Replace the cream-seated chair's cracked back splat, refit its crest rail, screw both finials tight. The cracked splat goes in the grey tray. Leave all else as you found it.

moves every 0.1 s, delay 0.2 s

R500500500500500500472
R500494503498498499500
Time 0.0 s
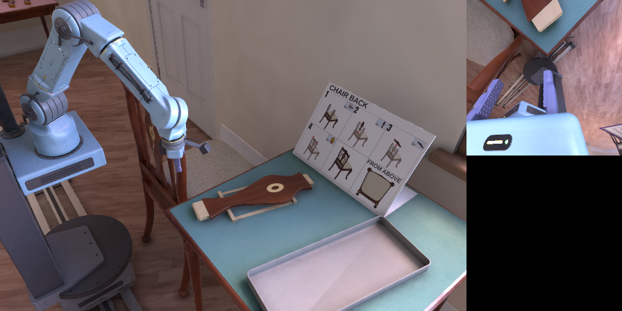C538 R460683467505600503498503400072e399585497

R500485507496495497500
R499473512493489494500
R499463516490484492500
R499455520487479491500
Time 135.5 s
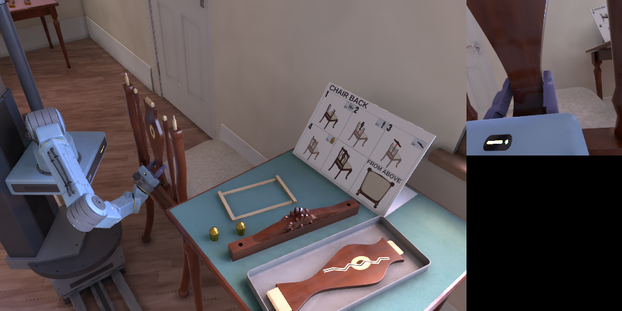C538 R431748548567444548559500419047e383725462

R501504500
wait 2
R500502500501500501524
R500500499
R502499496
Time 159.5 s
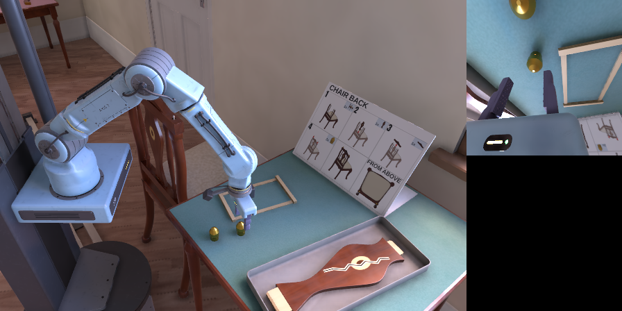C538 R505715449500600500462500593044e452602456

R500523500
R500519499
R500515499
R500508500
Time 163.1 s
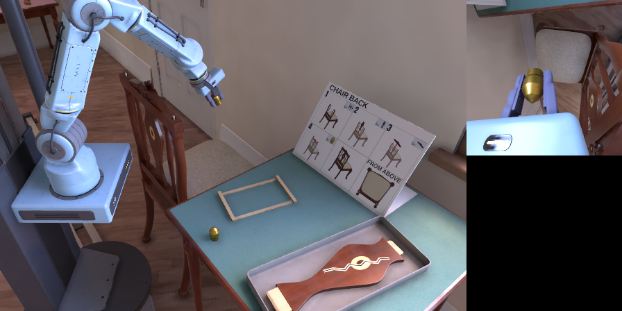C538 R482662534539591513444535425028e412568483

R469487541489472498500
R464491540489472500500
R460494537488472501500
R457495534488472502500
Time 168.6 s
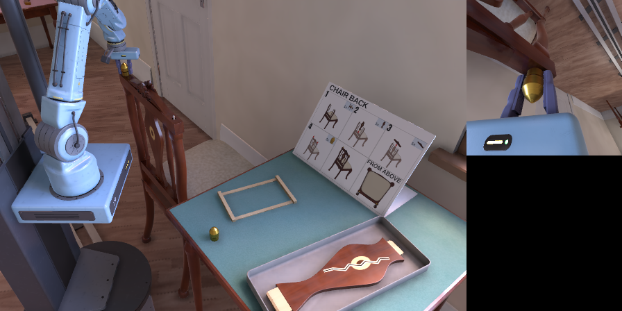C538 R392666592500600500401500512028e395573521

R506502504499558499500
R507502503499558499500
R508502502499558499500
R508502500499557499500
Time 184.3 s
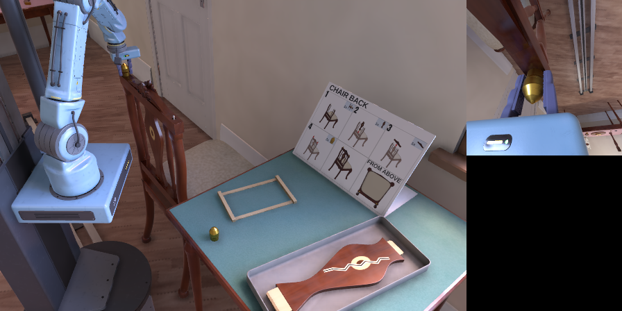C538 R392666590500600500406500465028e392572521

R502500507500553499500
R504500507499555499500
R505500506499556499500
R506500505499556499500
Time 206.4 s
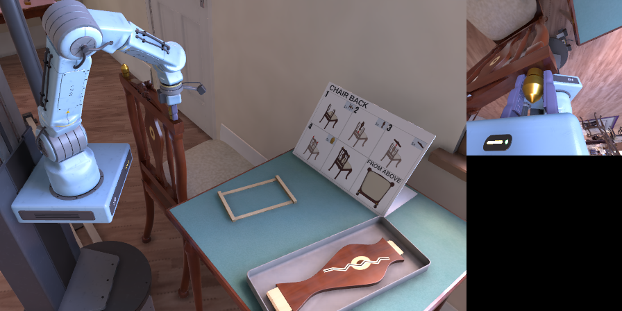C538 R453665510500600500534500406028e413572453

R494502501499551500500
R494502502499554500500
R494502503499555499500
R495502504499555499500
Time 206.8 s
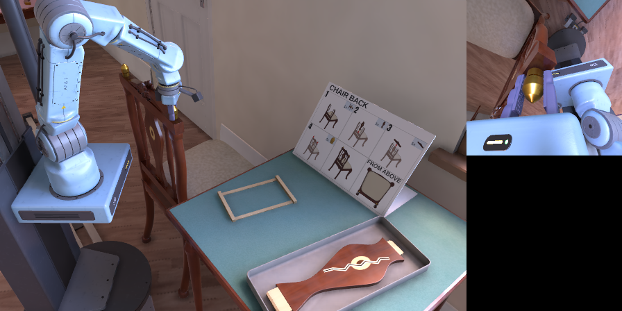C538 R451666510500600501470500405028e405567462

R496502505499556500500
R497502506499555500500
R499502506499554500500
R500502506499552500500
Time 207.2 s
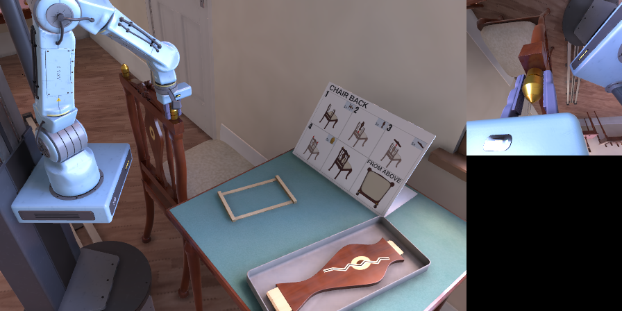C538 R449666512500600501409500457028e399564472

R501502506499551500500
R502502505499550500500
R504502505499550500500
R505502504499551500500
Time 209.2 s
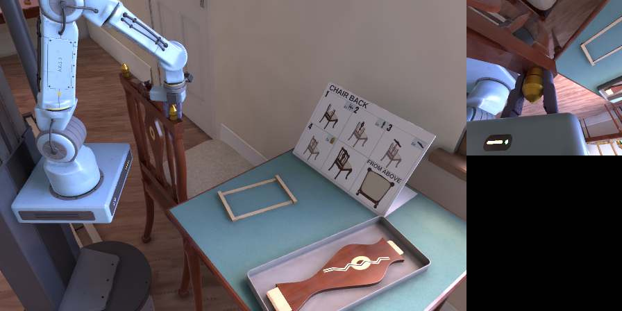C538 R456666513500600500597500477028e399564483

R496502496500547500500
R496502497499538500500
R498502499499525500500
R499502499
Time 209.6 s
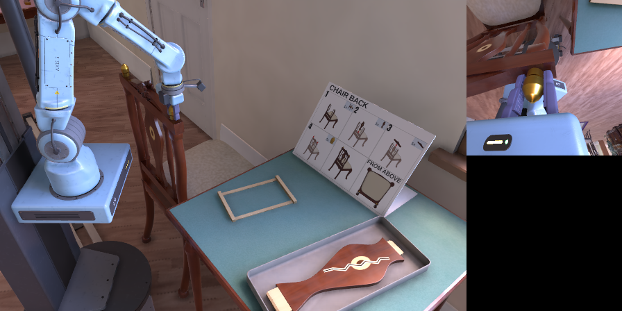C538 R454666511500600500555500416028e397563484

hold
R500502500499501500500
hold
hold
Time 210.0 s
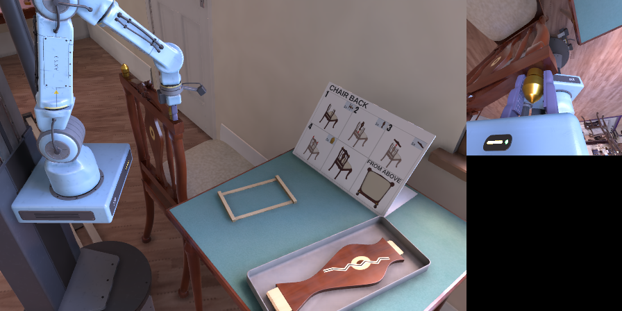C538 R453666510500600500536500407028e396563484

R501501497499500500516
R502501496500498500500
R504500497500486500500
R505500501500472500500
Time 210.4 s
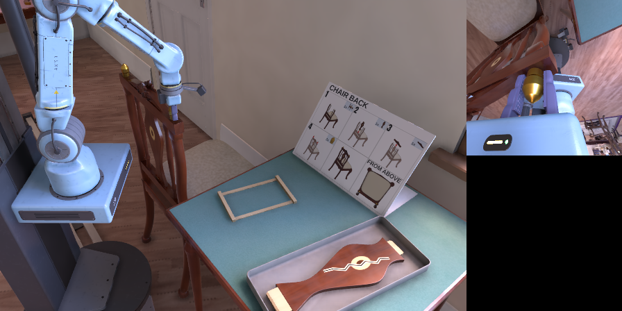C538 R454666510500600500536500407033e396563484

R506500504500460500500
R506500506500452500500
R505500507500449500500
R504500508500447500500
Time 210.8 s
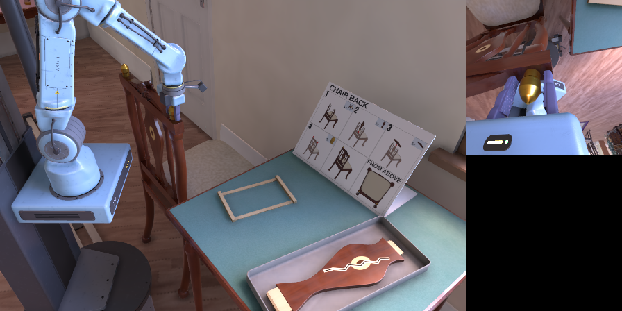C538 R456666511500600500574500433044e398564484

R502500509500447500500e508502496
R500500509500446501500
R498500508500447501500
R496500509500447500500
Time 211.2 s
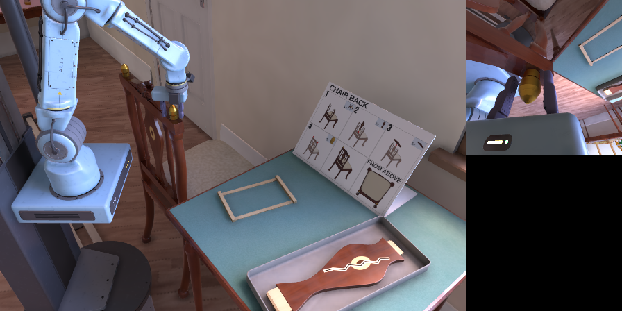C538 R457666514500600500600500507044e401565482

R495501508501447500500
R494501506501446501500
R492500504500446500500
R491500503500447500500
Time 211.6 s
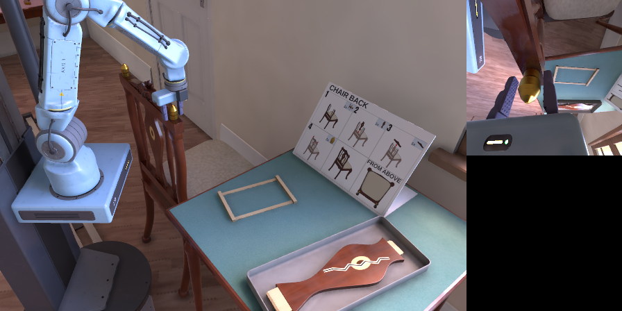C538 R455666518500600500564500577044e402565482

R491500502500448500500
R492500499500448501500
R491500498500449501500e496499493
R492500496500450500500e496499492
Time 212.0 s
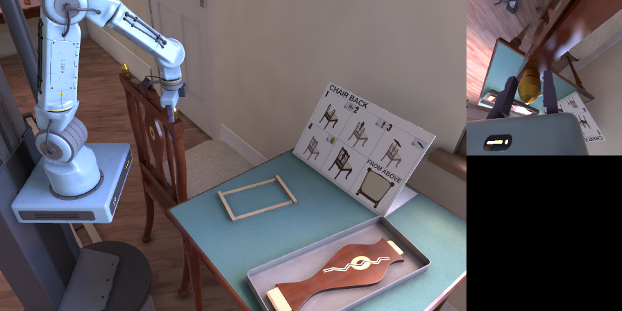C538 R452666519500600500498500600044e400564481

R493500495501451500500
R494500494501452501500
R496500493500452501500
R497500493500451500500
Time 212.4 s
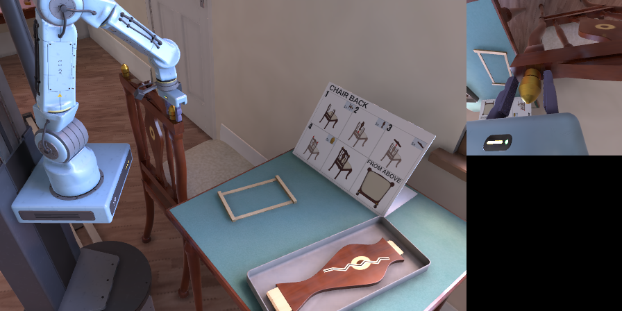C538 R448666517500600500423500564044e398564477

R498500492501451500500
R499500491501451500500
R501500492500450500500
R503500493500449500500e507503485
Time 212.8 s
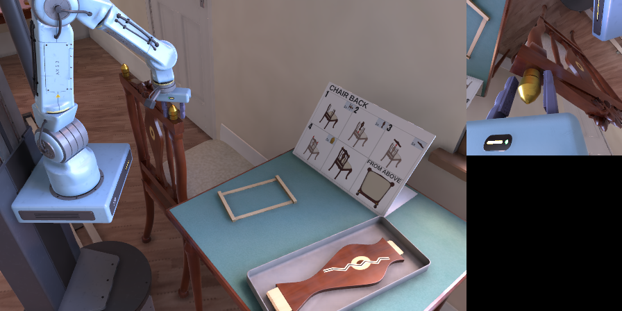C538 R447666514500600500400500495044e397563475

R506500492500447501500
R507500492501445501500
R508500496501444501500
R509500497500444500500
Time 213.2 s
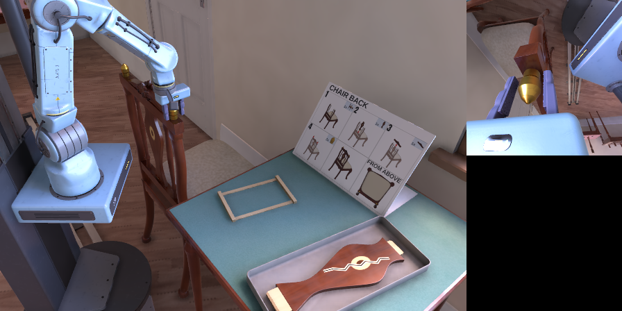C538 R449666510500600500433500426044e401565467

R510500498500443500500
R509500500500445501500
R507501503501453501500
R504501505501465500500e521514482
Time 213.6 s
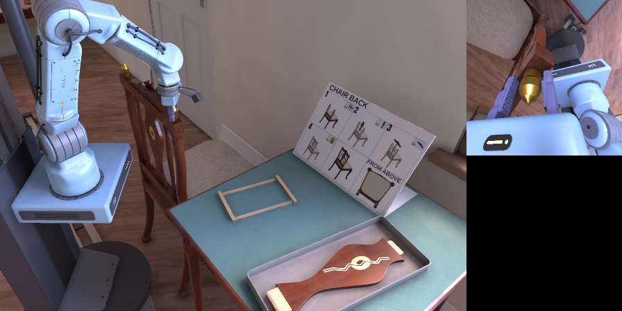C538 R453666509500600500512500401044e411571455

R502500503500481500500e514510488
R501500501
hold
R500500500500500500500
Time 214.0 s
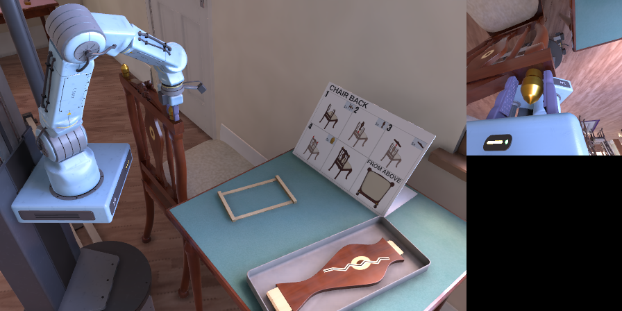C538 R455666510500600500553500415044e417575450

R500500500
R500500500500500500460
R499500501500500500460e502502498
R499500501500500500460e504503496
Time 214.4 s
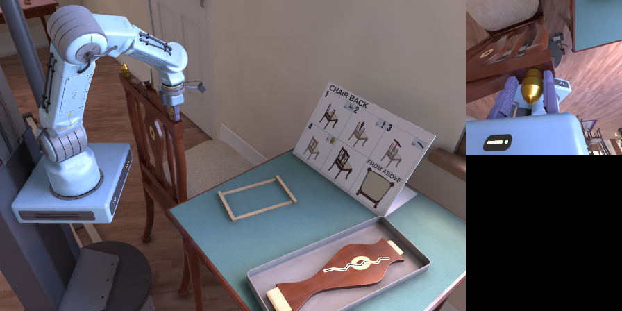C538 R454666510500600500553500415043e417575450

R499500501500500500467e503502497
R499499500500502500500e501501498
R498499499500514500500e498500499
R496500498500529500500
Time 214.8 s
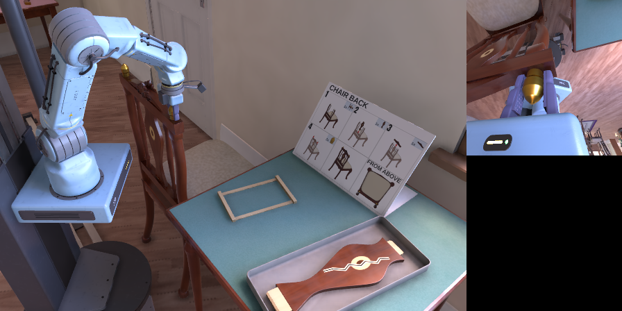C538 R454666511500600500552500415028e418576449

R495500498500543500500
R493500499499552499500
R493500500499556499500
R493500502499556500500
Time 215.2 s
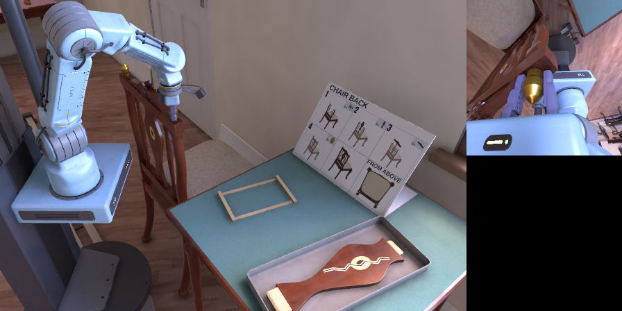C538 R452666510500600500496500400028e412571454

R494500503499556500500
R494500504499556500500
R496500505499555500500
R497500506498554500500
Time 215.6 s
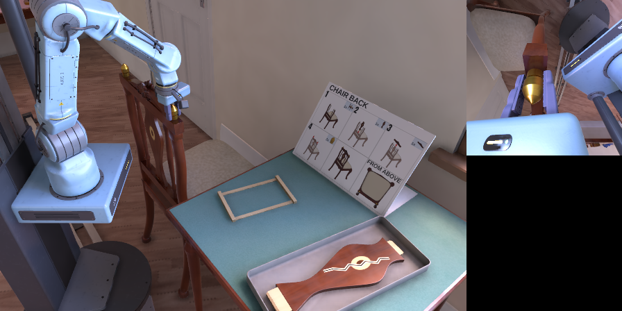C538 R449666511500600501422501437028e403566466

R498500506498553500500
R500500507499552500500
R501500507500551500500
R502500506499550500500
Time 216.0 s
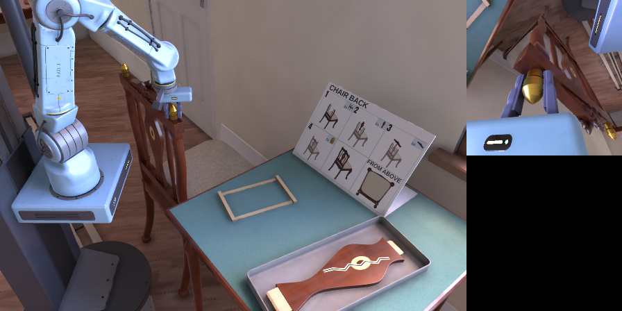C538 R449666514500600500401500513028e399564474

R504500506499552500500
R505500505500551500500
R506500504500550499500
R506500503499550499500
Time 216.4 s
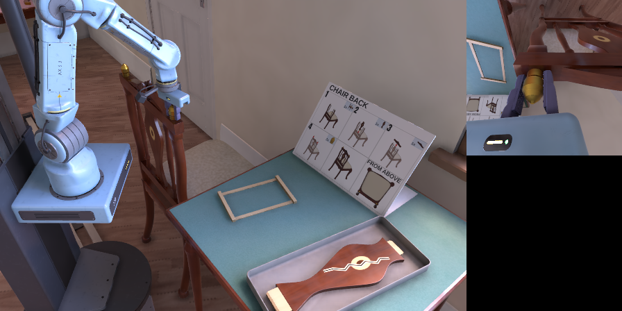C538 R450666517500600500439500579028e399564478

R507500502499551499500
R507500500499552499500e505501502
R507499499499553500500
R507499497499554500500
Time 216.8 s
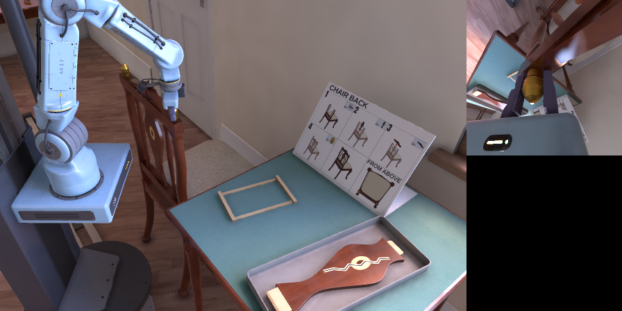C538 R452666517500600501501499600028e400564480

R506499496499553500500
R505499495499553500500
R504499494499553500500
R503499493499554500500
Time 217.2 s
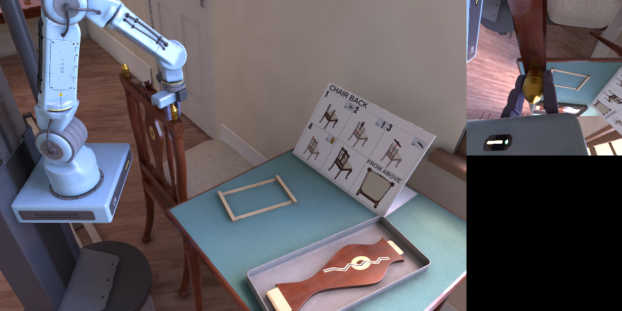C538 R455666516500600501573499568028e401564481

R502499493499554500500
R500499493499554500500
R499499493499553501500
R497499494499553500500
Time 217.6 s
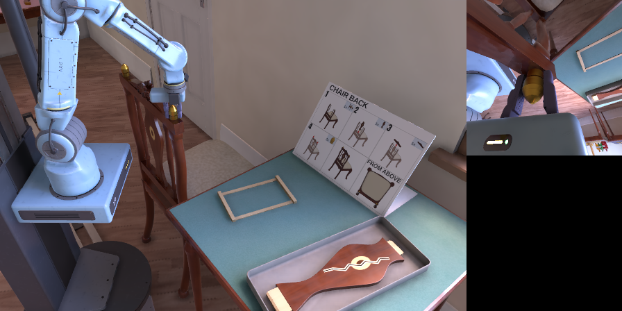C538 R456666513501600500599499483028e399564483

R496499494499551500500
R496499495500547500500
R496499497500541500500
R497499498500529500500
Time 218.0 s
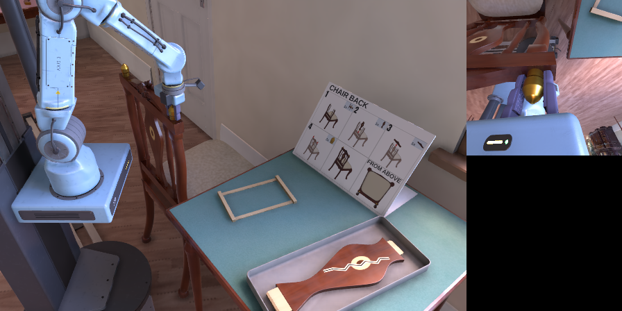C538 R454666511500600500559500419028e397563484

R498499499500514500500
hold
hold
R501499497500500500516
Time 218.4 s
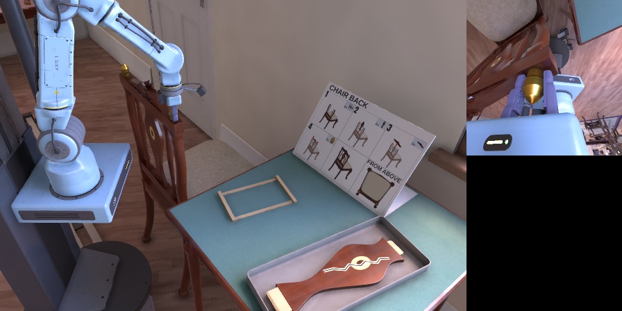C538 R454666510500600500535500406028e396563484

R502499496500497500500
R504499496500485500500
R505500501500472500500
R506501505500460500500
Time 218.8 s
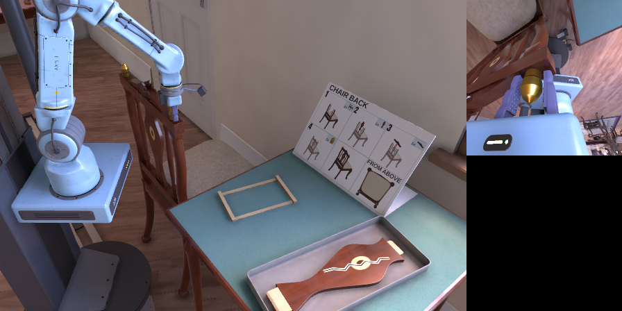C538 R454666509500600500539500408040e396563484

R506501506500452500500
R505500507500448500500
R503500508500447501500
R502500508500446501500
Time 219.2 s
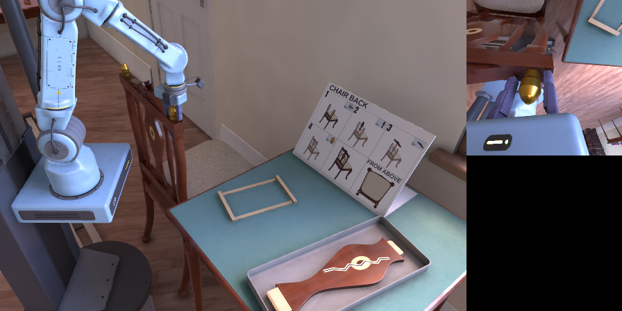C538 R457666512500600500591500458044e399564484

R500500509500446500500
R498500509501447500500e504501495
R496500508500447501500e504501494
R495500507500446501500
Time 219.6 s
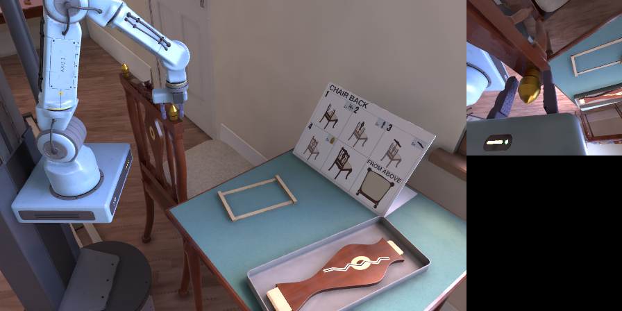C538 R457666516500600500593500537044e402565483

R493500507500446500500
R492500505501446500500
R492500503501447501500
R491500501500447500500
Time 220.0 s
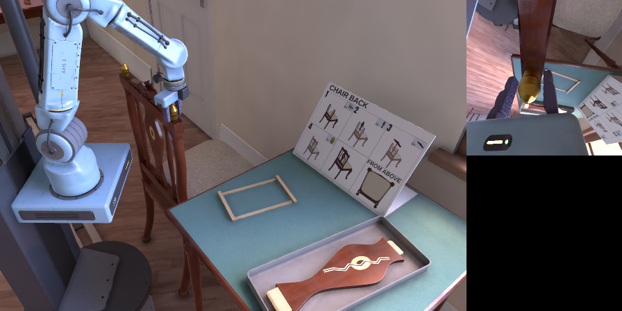C538 R454666518500600500536500593044e402565481

R491500499500447500500
R491500497500449500500
R493500496500450501500e497499493
R493500495500451501500e497499492
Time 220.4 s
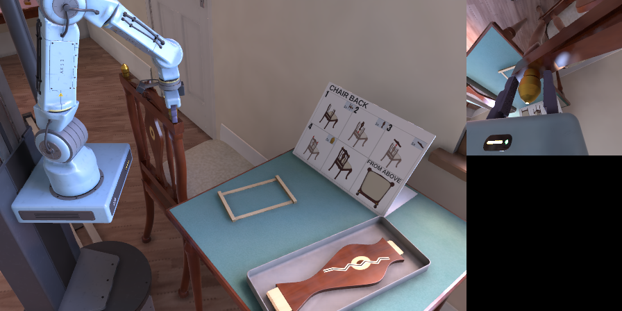C538 R450666518500600500458500591044e399564480

R495500494500451500500e496499493
R495500493501451500500
R497500492501451501500
R499500492500451500500
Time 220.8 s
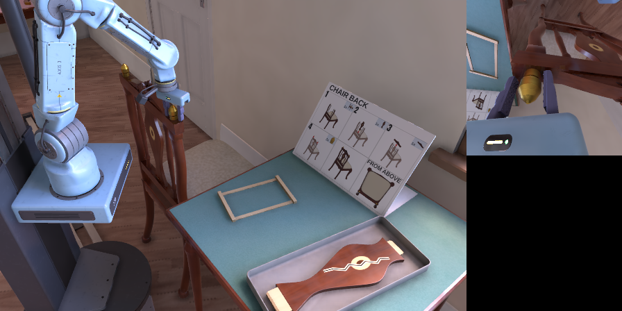C538 R448666516500600500408500538044e398564476

R500500492500450500500
R501500492500450501500
R503500492501449501500e507503483
R506500492501446500500
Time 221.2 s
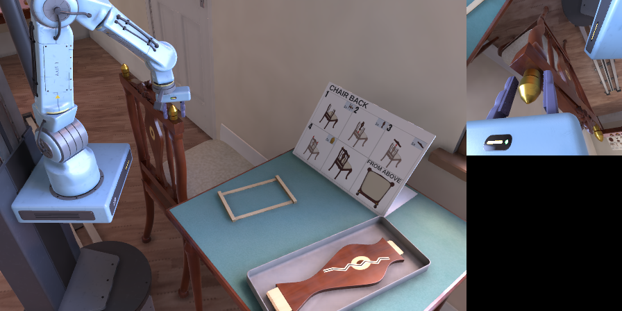C538 R448666512500600499407500464044e398564473

R507500493501445500500
R508500496500444501500
R509500497500444501500
R510501499501444500500
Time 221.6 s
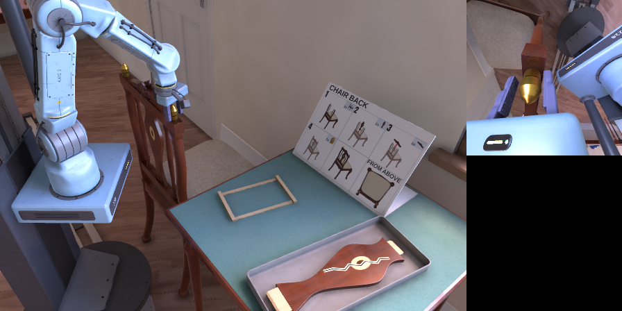C538 R450666509500600500464500407044e404567463

R509500501501444500500
R507500503500453500500
R504500504500465501500e526519479
R502500503500480500500e520515483
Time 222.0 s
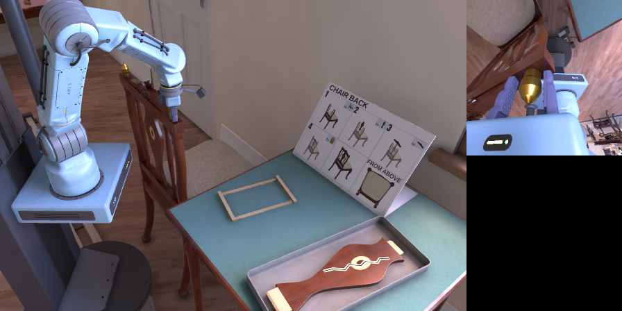C538 R454666509500600500542500409044e414573452

hold
hold
hold
R499500501500500501460
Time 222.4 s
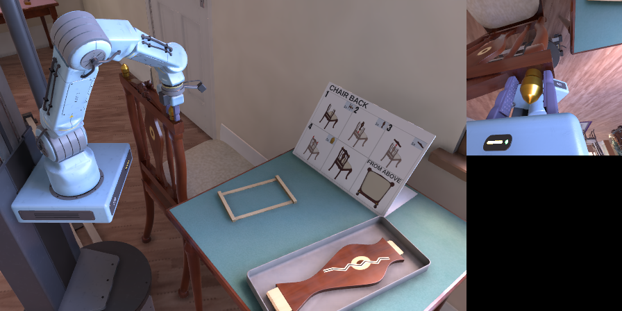C538 R455666510501600500557500418044e419577447

R499500502500500501460
R499500502500501500460
R499500500500503500465
R498500499500514500500
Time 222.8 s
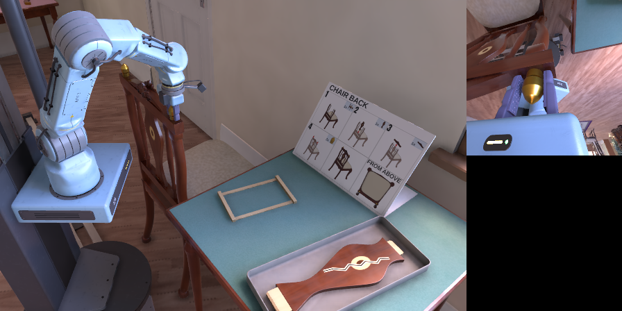C538 R454666511500600500557500418029e420577448

R496500498499529500500
R494500498499543500500
R493500499499552499500
R493500500499556499500
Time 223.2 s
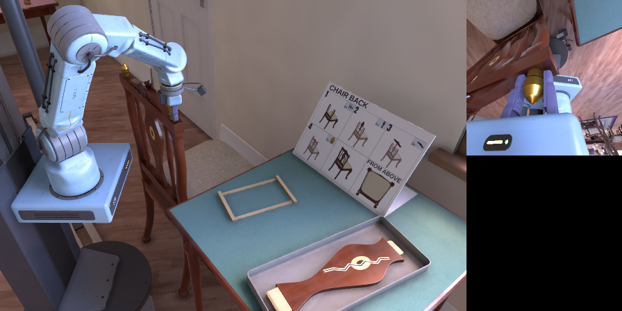C538 R453666510499600500521500402028e415573452

R493500502499557500500
R493500503499558500500
R494500505498556500500
R496500506498555500500
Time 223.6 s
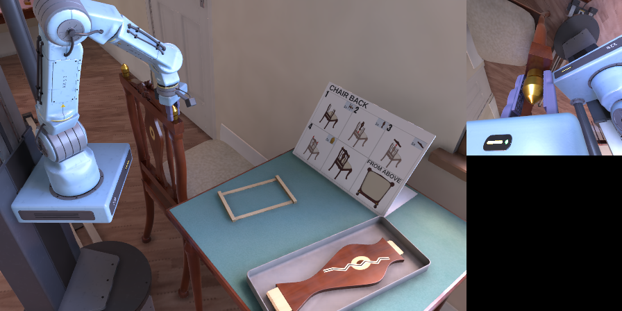C538 R450666511500600501448501414028e408568460

R497500507498554500500
R498500507499553500500
R500500507499551500500
R501500507499551500500
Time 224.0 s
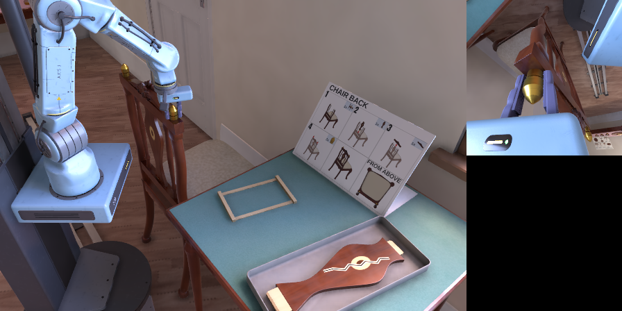C538 R449666513500600500400500491028e400564473

R503500507499549500500
R504500506499549500500
R505500506499550499500
R506500505499551499500
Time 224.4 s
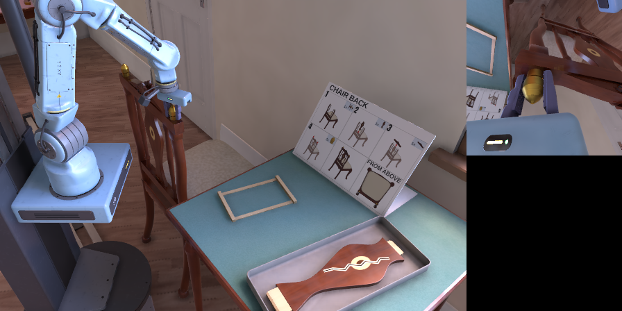C538 R449666516499600500421500562028e399564477

R507500504499551499500
R508500502499551499500
R508500501499551499500
R508500500499551499500e504502502
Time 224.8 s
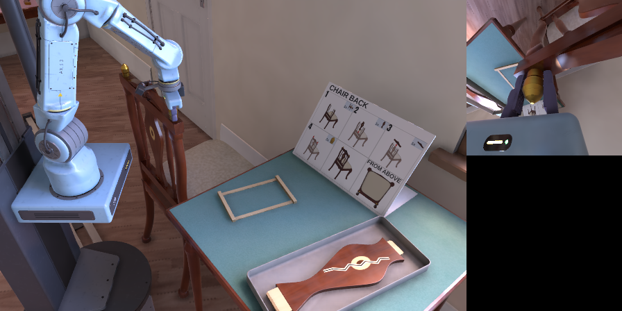C538 R451666517499600501478499598028e400564479

R508500498498552500500
R507500497498553500500
R506500496498553500500
R505500495499554500500
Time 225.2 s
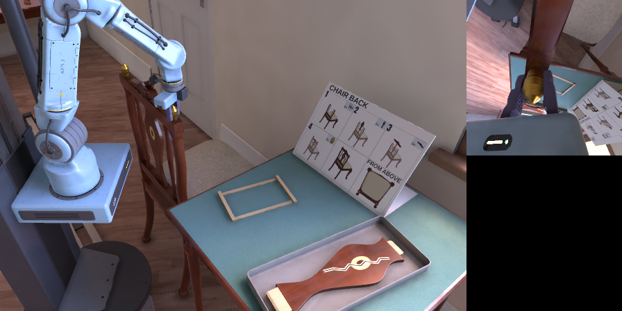C538 R454666517500600501562500579028e401564481

R504500494499554500500
R503500493499553500500
R501500493499554500500
R500500493499554500500
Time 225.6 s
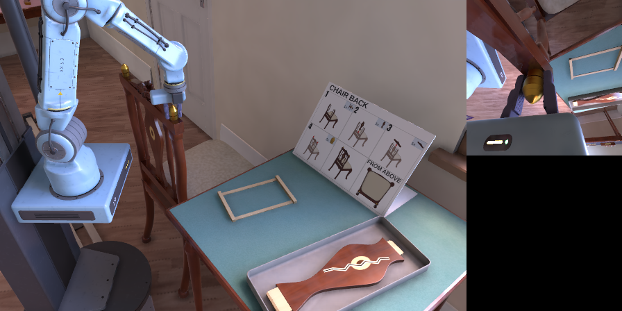C538 R456667514500600500600500509028e400564483

R498500494499554500500
R497500494499552500500
R496500495499549500500
R496500497499543500500
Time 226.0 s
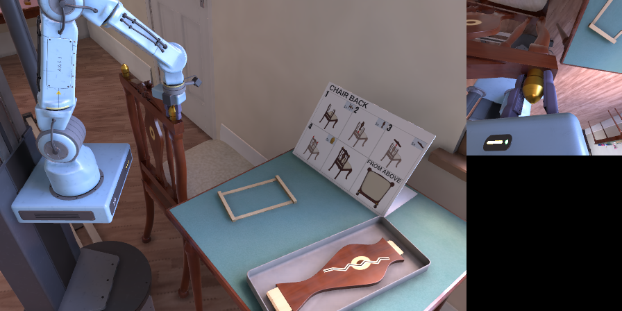C538 R455667512500600500581500441028e399564484

R497500498499532500500
R498500499499517500500
hold
hold
